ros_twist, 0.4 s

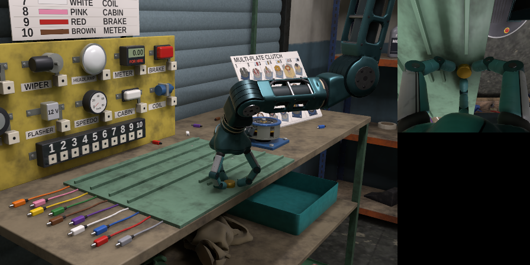R 329 206 9, 0 0 -100, -86 51 0, 36, tips 0 -26 137, 23 13 137, -23 13 136. Base. Camera -205 1055 414, 57 -78 -26, -80 -60 1

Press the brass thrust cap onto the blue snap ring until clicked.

twist: {linear: {x: 0.000, y: 0.000, z: 0.000}, angular: {x: 0.00, y: 0.00, z: 0.00}}
gripper: {position: 0.009}
thumb: {thumb_x: 0.000, thumb_y: 0.004, thumb_z: -0.005}
index: {index_x: -0.012, index_y: -0.006, index_z: -0.007}
middle: {middle_x: 0.011, middle_y: -0.005, middle_z: -0.007}
cmd_vel: {linear: {x: 0.000, y: 0.000}, angular: {z: 0.000}}
